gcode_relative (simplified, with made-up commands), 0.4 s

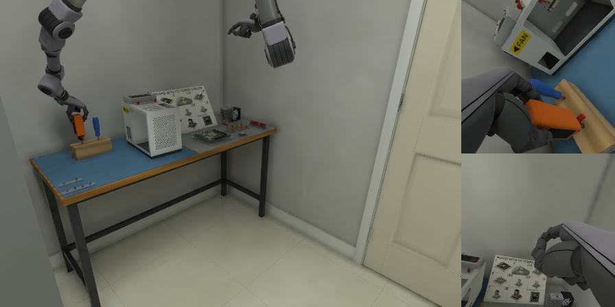R 419 -141 1331, 13 60 -79, 75 46 47, 0, tips 33 78 95, 26 110 121, 5 40 64, -11 38 58, -27 36 55. L 229 633 952, 17 26 -95, -84 55 0, 35, tips 14 -20 124, 23 -70 126, 5 -71 125, -12 -41 57, -27 -39 52. Base. Camera -1040 -328 1353, 91 13 -38, 14 -99 1

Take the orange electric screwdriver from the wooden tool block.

T2 G91 G1 X-0.5 Y0.3 Z12.9 A0.0 B0.0 C0.0 S20.7
T2 M100 (ring) -0.2 -1.7 -1.4
T2 M100 (little) -0.4 -1.6 -1.5
